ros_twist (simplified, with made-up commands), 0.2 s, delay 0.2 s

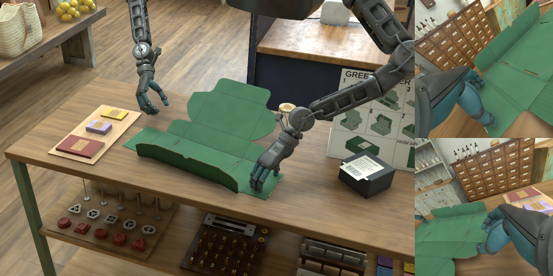R 366 -235 929, -1 75 -66, 99 -9 -11, 36, tips 15 21 124, 21 72 125, 4 72 126, -12 72 122. L 450 233 857, 1 -6 -100, -95 30 -3, 83, tips 15 3 124, 21 -96 125, 4 -95 125, -12 -96 122. Base. Camera 1488 665 1776, -70 -44 -57, -53 85 1

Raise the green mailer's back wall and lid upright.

right_twist: {linear: {x: -0.201, y: -0.017, z: -0.036}, angular: {x: 0.40, y: 0.05, z: 0.55}}
right_gripper: {position: 0.036}
right_thumb: {thumb_x: 0.000, thumb_y: 0.000, thumb_z: 0.000}
right_index: {index_x: 0.000, index_y: 0.000, index_z: 0.000}
right_middle: {middle_x: 0.000, middle_y: 0.000, middle_z: 0.000}
right_ring: {ring_x: 0.000, ring_y: 0.000, ring_z: 0.000}
left_twist: {linear: {x: 0.000, y: 0.000, z: 0.000}, angular: {x: 0.00, y: 0.00, z: 0.00}}
left_gripper: {position: 0.069}
left_thumb: {thumb_x: 0.000, thumb_y: 0.000, thumb_z: 0.000}
left_index: {index_x: 0.000, index_y: 0.000, index_z: 0.000}
left_middle: {middle_x: 0.000, middle_y: 0.000, middle_z: 0.000}
left_ring: {ring_x: 0.000, ring_y: 0.000, ring_z: 0.000}
cmd_vel: {linear: {x: 0.000, y: 0.000}, angular: {z: 0.00}}
